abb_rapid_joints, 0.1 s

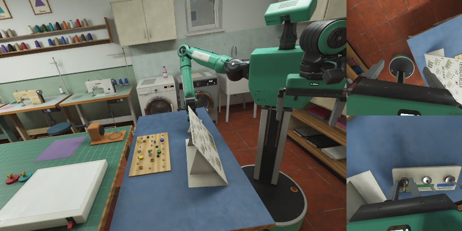R joints 41 114 -101 132 -121 37 -78, 164 -528 866, 0 0 -100, -94 -34 0, 27. L joints 112 20 -93 83 -70 97 -117, 610 50 1253, 0 0 -100, 0 -100 0, 110. Torso joints 709. Base. Camera 1142 -34 1511, -75 -50 -44, -50 86 -12
T_ROB_R: MoveAbsJ [41.4,114.4,-101.2,132.2,-121.0,36.9,-78.2], vmax, fine, tool0;
T_ROB_R: g_MoveTo 27.4;
T_ROB_L: MoveAbsJ [112.1,20.4,-93.3,83.0,-70.0,96.9,-116.8], vmax, fine, tool0;
T_ROB_L: g_MoveTo 110.0;
Set_torso [709.3];
Set_base [0.0,0.0,0.0];

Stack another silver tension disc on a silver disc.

T_ROB_R: g_MoveTo 35.3;
